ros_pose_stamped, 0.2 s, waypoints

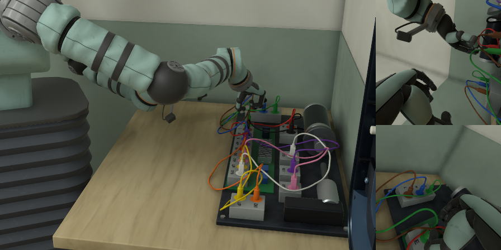R 606 -125 923, 0 26 -97, 100 0 0, 13, tips 14 21 91, 14 58 92, 5 37 62. L 547 -3 956, 87 27 -41, -49 37 -79, 29, tips 13 -11 91, 13 -68 91, 5 -36 62. Base. Camera -48 -1359 1484, 33 86 -40, 94 -35 1
right_pose: {position: {x: 0.6064, y: -0.1248, z: 0.9233}, orientation: {x: -0.701, y: -0.701, z: -0.092, w: 0.093}}
right_gripper: {position: 0.0134}
right_thumb: {thumb_x: 0.0138, thumb_y: 0.0214, thumb_z: 0.0907}
right_index: {index_x: 0.0140, index_y: 0.0582, index_z: 0.0917}
right_middle: {middle_x: 0.0049, middle_y: 0.0365, middle_z: 0.0623}
left_pose: {position: {x: 0.5469, y: -0.0027, z: 0.9561}, orientation: {x: -0.525, y: 0.656, z: -0.200, w: 0.504}}
left_gripper: {position: 0.0287}
left_thumb: {thumb_x: 0.0129, thumb_y: -0.0106, thumb_z: 0.0907}
left_index: {index_x: 0.0132, index_y: -0.0676, index_z: 0.0914}
left_middle: {middle_x: 0.0052, middle_y: -0.0362, middle_z: 0.0622}
base: {forward: 0.0000, left: 0.0000, turn_left: 0.000}

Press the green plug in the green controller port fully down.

right_pose: {position: {x: 0.6067, y: -0.1251, z: 0.9145}, orientation: {x: -0.701, y: -0.701, z: -0.092, w: 0.093}}
right_thumb: {thumb_x: 0.0138, thumb_y: 0.0213, thumb_z: 0.0908}
right_index: {index_x: 0.0136, index_y: 0.0583, index_z: 0.0917}
right_middle: {middle_x: 0.0057, middle_y: 0.0366, middle_z: 0.0619}
left_pose: {position: {x: 0.5467, y: -0.0027, z: 0.9563}, orientation: {x: -0.526, y: 0.656, z: -0.200, w: 0.503}}
left_gripper: {position: 0.0292}
left_thumb: {thumb_x: 0.0133, thumb_y: -0.0098, thumb_z: 0.0907}
left_index: {index_x: 0.0132, index_y: -0.0677, index_z: 0.0915}
left_middle: {middle_x: 0.0050, middle_y: -0.0366, middle_z: 0.0618}
base: {forward: -0.0001, left: -0.0001, turn_left: 0.000}
